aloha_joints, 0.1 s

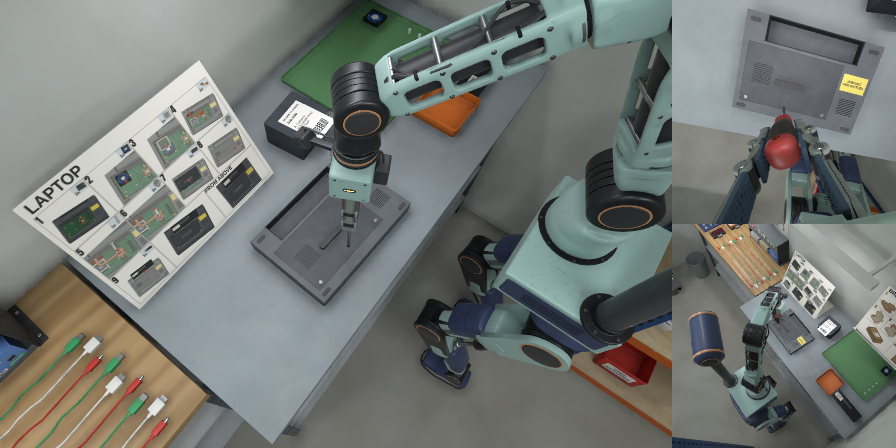R joints -23 13 17 105 -5 63 15, 374 269 210, 0 -1 -100, 45 -89 1, 31. Torso joints 356. Base. Camera 179 574 884, 27 -36 -89, -79 -61 0
[-0.405, 0.235, 0.303, 1.833, -0.083, 1.091, 0.270, 0.23, 0.356, 0.000, 0.000, 0.000]

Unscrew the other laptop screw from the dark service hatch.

[-0.538, 0.281, 0.208, 1.765, -0.065, 1.108, 0.763, 0.00, 0.356, 0.000, 0.000, 0.000]
